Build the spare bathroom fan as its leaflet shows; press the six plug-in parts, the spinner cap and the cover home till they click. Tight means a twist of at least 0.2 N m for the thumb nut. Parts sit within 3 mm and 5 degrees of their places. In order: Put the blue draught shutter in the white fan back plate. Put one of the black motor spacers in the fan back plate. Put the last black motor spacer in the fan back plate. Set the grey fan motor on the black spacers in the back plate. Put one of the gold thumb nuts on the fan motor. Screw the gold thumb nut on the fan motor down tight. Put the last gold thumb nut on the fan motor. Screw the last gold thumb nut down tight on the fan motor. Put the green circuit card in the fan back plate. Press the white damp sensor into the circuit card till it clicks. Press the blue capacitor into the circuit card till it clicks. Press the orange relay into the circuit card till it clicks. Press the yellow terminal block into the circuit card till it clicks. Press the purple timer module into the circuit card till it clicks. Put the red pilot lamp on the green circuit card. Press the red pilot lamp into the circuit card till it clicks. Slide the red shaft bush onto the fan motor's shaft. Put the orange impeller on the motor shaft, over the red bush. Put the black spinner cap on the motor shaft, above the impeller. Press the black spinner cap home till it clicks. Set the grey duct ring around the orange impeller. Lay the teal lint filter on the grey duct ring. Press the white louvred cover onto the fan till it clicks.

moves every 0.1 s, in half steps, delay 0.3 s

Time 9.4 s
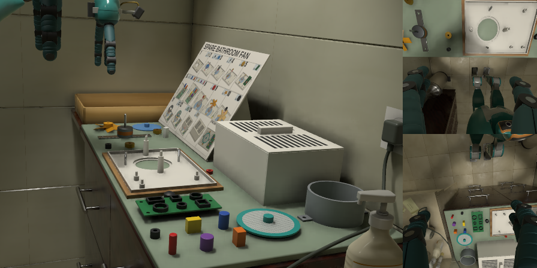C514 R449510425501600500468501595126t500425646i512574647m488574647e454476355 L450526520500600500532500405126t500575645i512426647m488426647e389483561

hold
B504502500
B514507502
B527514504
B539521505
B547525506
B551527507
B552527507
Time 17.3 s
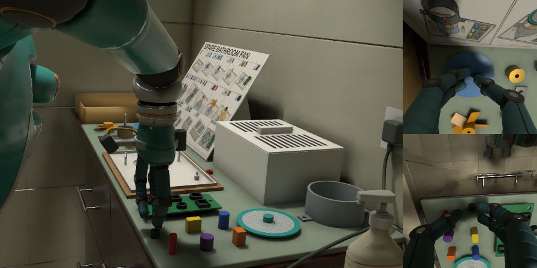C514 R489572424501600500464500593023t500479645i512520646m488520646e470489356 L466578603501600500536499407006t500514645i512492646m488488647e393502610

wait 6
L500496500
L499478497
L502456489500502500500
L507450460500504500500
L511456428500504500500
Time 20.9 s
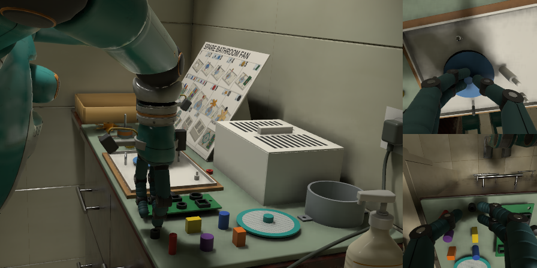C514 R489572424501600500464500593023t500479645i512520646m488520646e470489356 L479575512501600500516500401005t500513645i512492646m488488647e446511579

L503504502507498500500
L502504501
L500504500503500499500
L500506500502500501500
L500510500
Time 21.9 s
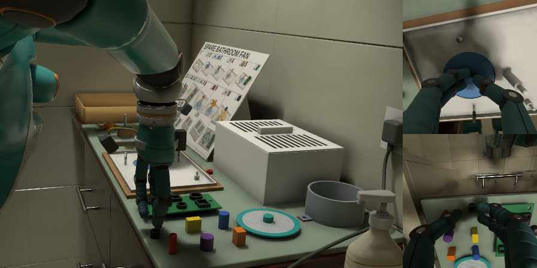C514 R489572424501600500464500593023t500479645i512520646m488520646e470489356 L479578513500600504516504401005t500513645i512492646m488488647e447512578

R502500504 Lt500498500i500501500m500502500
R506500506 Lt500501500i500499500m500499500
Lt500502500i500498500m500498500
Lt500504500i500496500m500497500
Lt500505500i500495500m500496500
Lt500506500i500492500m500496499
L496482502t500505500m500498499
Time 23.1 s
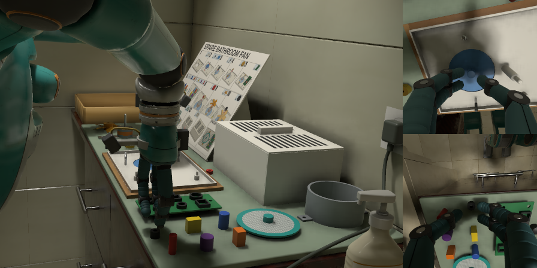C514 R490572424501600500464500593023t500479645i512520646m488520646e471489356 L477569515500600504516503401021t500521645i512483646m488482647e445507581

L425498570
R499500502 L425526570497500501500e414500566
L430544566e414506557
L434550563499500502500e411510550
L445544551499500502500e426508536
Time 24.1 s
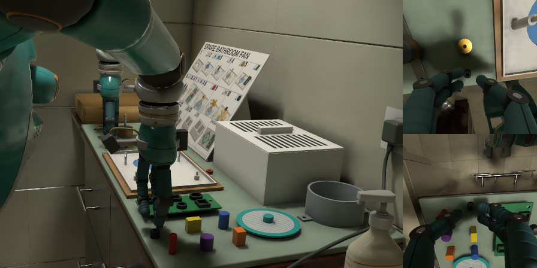C514 R490572425501600500464500593023t500479645i512520646m488520646e471490356 L447572543500600500517500401019t500519645i512483646m488482647e409504606

L498528499
L498532499
L500526500
L500516500
hold
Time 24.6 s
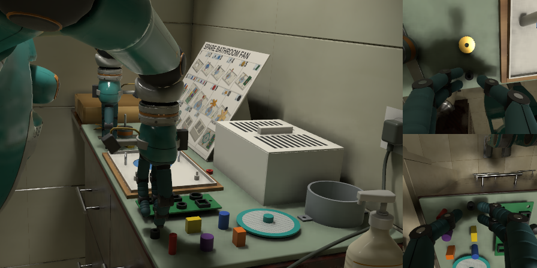C514 R490572424501600500464500593023t500479645i512520646m488520646e471490356 L447577543500600500517500401022t500520645i512481646m488481647e410506606

hold
hold
Lt500495500i500505500m500506500
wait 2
Lt500495500i500505500m500506499
Lt500496500i500505500m500506500
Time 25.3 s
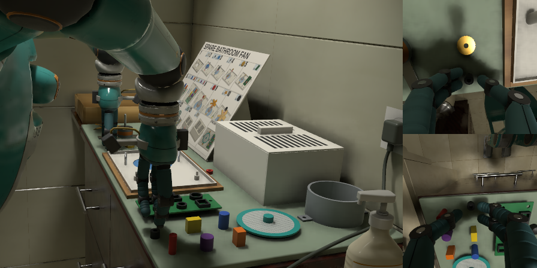C514 R490572424501600500464500593023t500479645i512520646m488520646e471490356 L447579543500600500517500401019t500519645i512482646m488483647e410508606

Lt500496500i500505500
Lt500495500i500505500m500505500
Lt500499500i500501500m500501500
Lt500496498i500503498m500504498
Lt500494496i500505497m500505497
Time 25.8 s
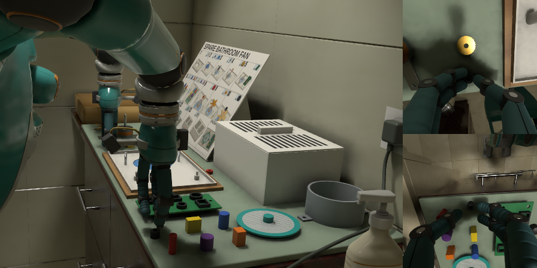C514 R490572424501600500464500593023t500479645i512520646m488520646e471490356 L447579543500600500517500401006t500513646i512489647m488490647e410508606

L500488496t500493497
L504466489m500505498
L518456464
L534464432
L543474409i500505499m500506498e604506444
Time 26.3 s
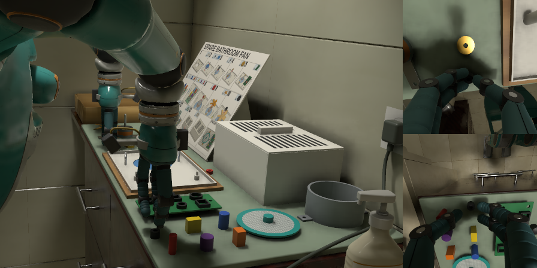C514 R490572425501600500464500593023t500479645i512520646m488520646e471490356 L448574541500600500517500401005t500512645i512490646m488491646e411506606

R503502499502500501500 L547478402e606502432
L547480402
R498500499 L545482406498500499500
L539488421
L525502448
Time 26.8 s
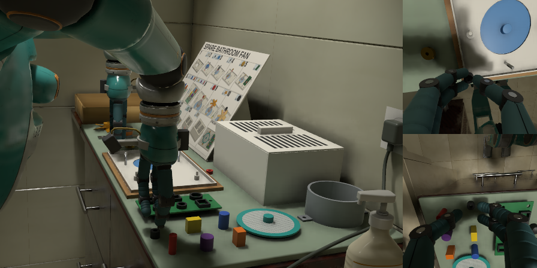C514 R490572424500600501464500593023t500479645i512520646m488520646e471489356 L459568517500600500516500401005t500512645i512490647m488491647e436507591

L513510473
hold
L501502498
hold
hold
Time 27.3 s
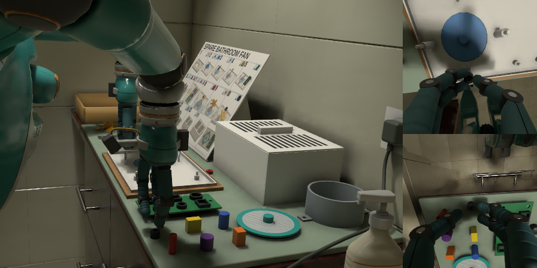C514 R490572424501600501464500593023t500479645i512520646m488520646e471489356 L464568507500600500517500401005t500512645i512490647m488491647e446508580

L500502500
L497504501
L497506501
L499506502
L500506500
L500508500
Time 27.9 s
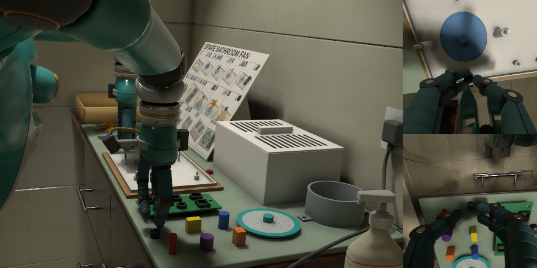C514 R490572424501600501464500593023t500479645i512520646m488520646e471489356 L464569507500600500516500401005t500512645i512490647m488491647e446509580

L500512500
L500512500
L500498500i500505498m500504499
hold
hold
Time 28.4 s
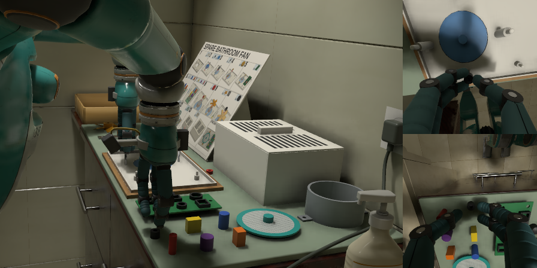C514 R490572424501600501464500593023t500479645i512520646m488520646e471489356 L464571507500600499516499401004t500512645i512490647m488492646e445510580

hold
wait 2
L497502501
L496506500
L498508499
L498510499
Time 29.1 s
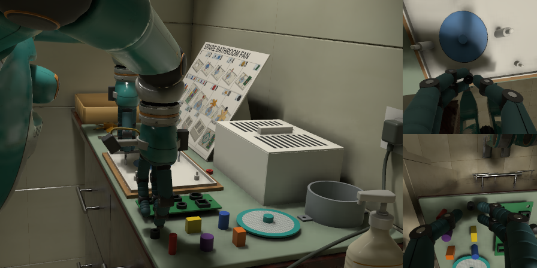C514 R490572424501600501464500593023t500479645i512520646m488520646e471489356 L464570507500600500516499401004t500512645i512490647m488492647e445510580

L500510500
L500510500
L500510500
L500512500
L500512500
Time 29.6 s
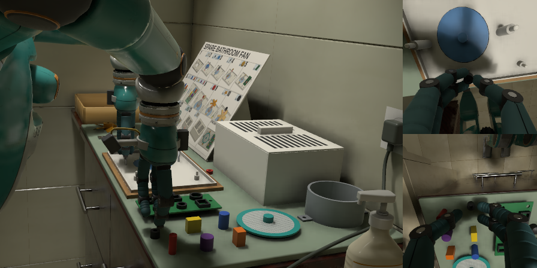C514 R490572424501600501464500593023t500479645i512520646m488520646e471489356 L464572507500600500516499401004t500512645i512490647m488492647e445511580

L500510500
L500510500
L500510500
L500510500
L500510500
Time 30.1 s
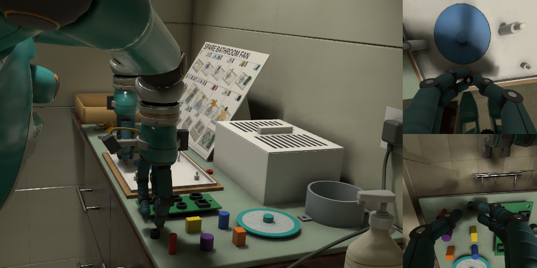C514 R490572424501600501464500593023t500479645i512520646m488520646e471489356 L464576507500600500516499401004t500512645i512490647m488492647e445513580

L500510500
hold
hold
hold
R502514501 Lt500496498i500504498m500502499
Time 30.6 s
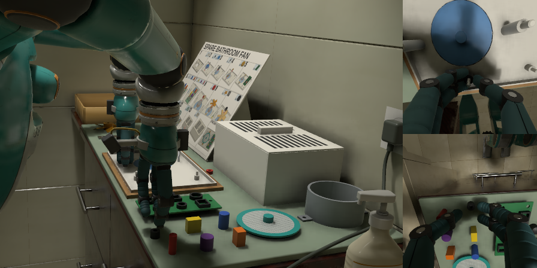C514 R490572424501600501464500593023t500479645i512520646m488520646e471489356 L463578507500600500516499401004t500512645i512490647m488492647e445515580

R502530501 Lt500499500i500501500m500501500
R500534500497500501500 Lt500501500i500499500m500499500
R500528500 Lt500503500i500497500m500497500
R500516500500500500500 Lt500504500i500496500m500496500
L500496500t500505500i500494500m500493500
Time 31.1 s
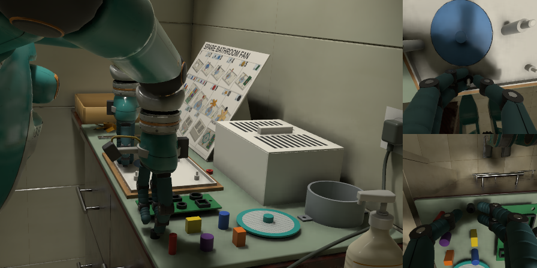C514 R490578425500600500464501593023t500479645i512520646m488520646e473492357 L464578507500600499516499401007t500513646i512489647m488491647e445515580

L500476500i500495500m500493500
L501450503t500502500
L498428520
L493422540501496503500
L488442569499494502500
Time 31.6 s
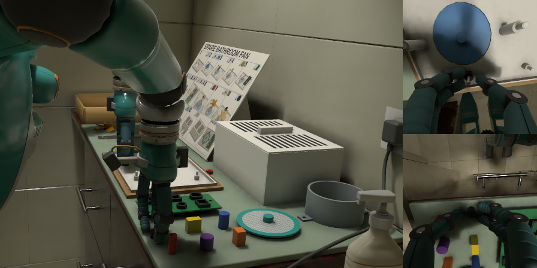C514 R490579424500600500464500593023t500479645i512520646m488520646e473493357 L464570507500600499516499401019t500519646i512483647m488483647e445511580

L485472595500492500500
L480490606500490500500
L481494609501490503500e403480569
L482496607501490503500e402478559
L480496606502490501500e400480549
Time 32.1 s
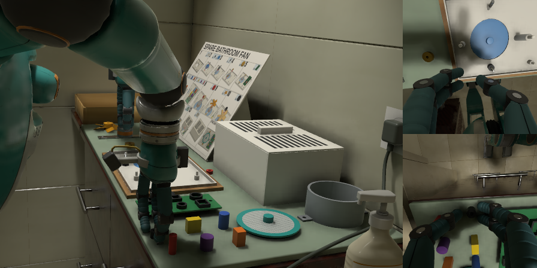C514 R490579425500600500464500593023t500479645i512520646m488520646e473493357 L460560527500600499522499403019t500519646i512482647m488482647e430503595

L480498606500490500500e399478539
L482496607500490500500
L481498605502490501500
L484498597502490501500
L489506572
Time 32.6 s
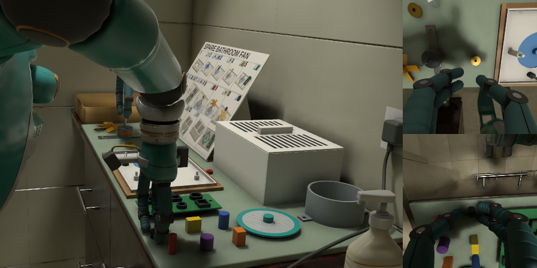C514 R490579424500600500464500593023t500479645i512520646m488520646e473493357 L456559555500600499532499405019t500519646i512482647m488482647e402497608

L493516544500496500500
L496514519
hold
L500500500
hold
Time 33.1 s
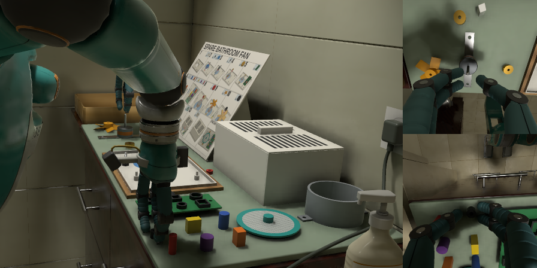C514 R490579424500600500464500593023t500479645i512520646m488520646e473493357 L453561572499600499537499407019t500519646i512482647m488482647e389495610

Rt500503500i500496500m500496500 Lt500504500i500496500m500496500
Rt500504500i500495500m500495500 Lt500512500i500488500m500488500
Rt500504500 Lt500517500i500483500m500483500
Rt500504500i500495500m500495500
Rt500504500i500495500m500495500
Rt500504500i500495500m500495500
Rt500504500i500495500m500495500
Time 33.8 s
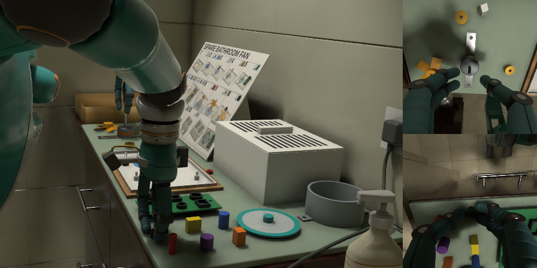C514 R490579424500600500464500593014t500484645i512515646m488515647e473493357 L453561572499600499537499407048t500533646i512468647m488468647e389495610

Rt500504500i500495500m500495500
Rt500501499i500499499m500499499
Rt500504498i500497498m500497498
R501498503t500506497i500496498m500496498
R501480510
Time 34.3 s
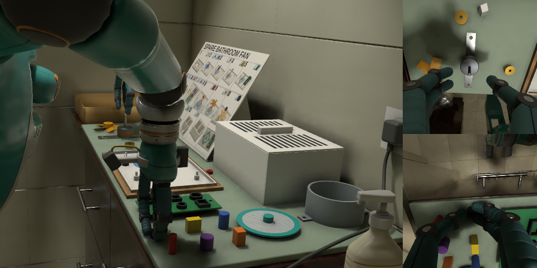C514 R490579425500600500464500593006t500487646i512510647m488510647e473493357 L453561572499600499537499407054t500536646i512465647m488465647e389495610

R502460524
R502448552500496500500m500495498
R502444577500494500500
R504444590500494500500
R504450597500494500500
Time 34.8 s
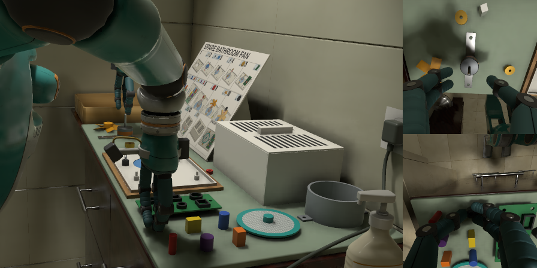C514 R491572430501600500463500593006t500488645i512510646m488510646e477493360 L453561572500600499537499407054t500536646i512465647m488465647e389495610

R504462601500494500500e572510592
R504472606500494500500
R504486606500494500500
R504496609502492501500
R505506607502492501500
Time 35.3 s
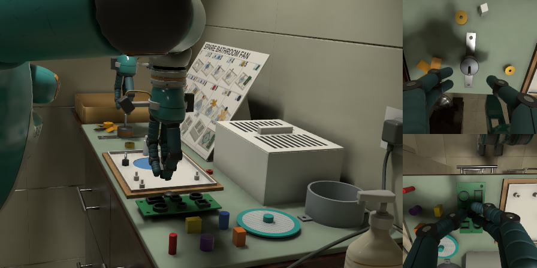C514 R492561453501600500459501591005t500488645i512510646m488510646e495496382 L453561572499600499537500407054t500536646i512465647m488465647e389495610

R505510607500494500500
R505514607500494500500e519514608
R504514609501492498500e510510607
R504514609503492499500e503512603
R504516606503494499500
